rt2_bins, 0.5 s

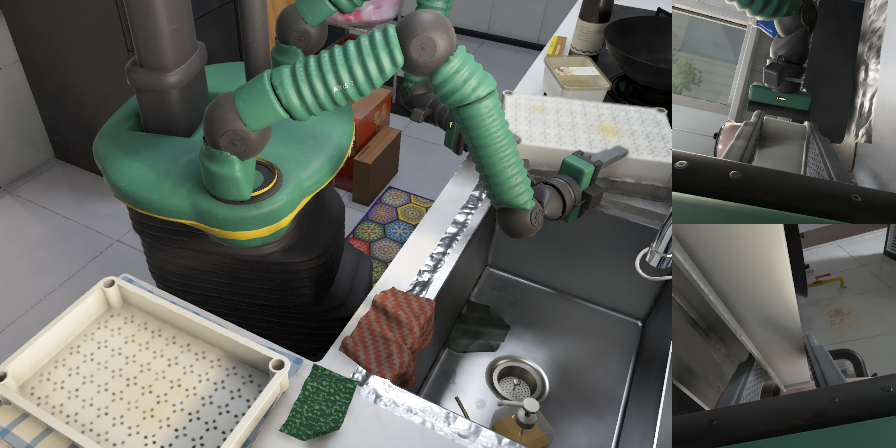R 690 8 291, 65 76 -4, 2 3 100, 46. L 505 9 292, 74 -68 -3, -2 1 -100, 45. Base. Camera 390 -960 901, -16 74 -65, 98 21 0

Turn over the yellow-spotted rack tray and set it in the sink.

0 128 128 128 128 128 128 171 128 128 128 128 128 128 172 128 128 128
